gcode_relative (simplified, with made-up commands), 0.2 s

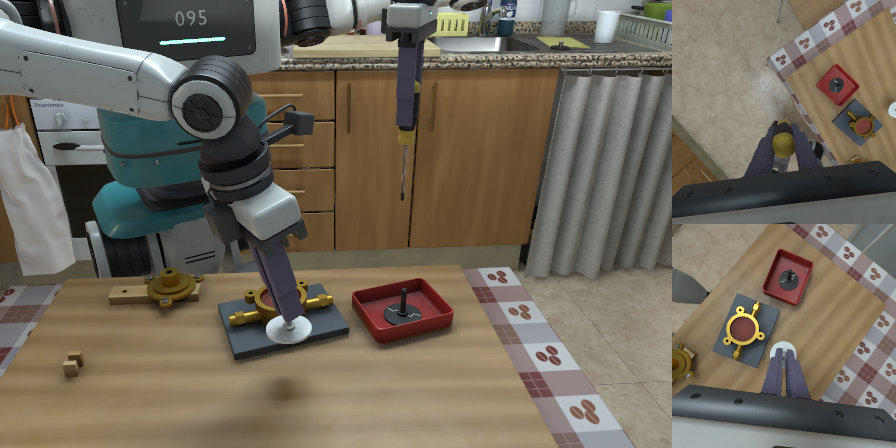R 523 -29 114, -1 26 -97, 100 8 1, 7. L 325 278 251, 0 0 -100, 64 -77 0, 28. Base. Camera 1007 -245 484, -77 45 -45, 50 87 0

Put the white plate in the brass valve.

T1 G91 G1 X-42.5 Y14.8 Z0.0 A0.0 B0.1 C2.1 S6.9
T2 G91 G1 X0.0 Y0.0 Z0.0 A0.0 B0.0 C0.0 S0.0
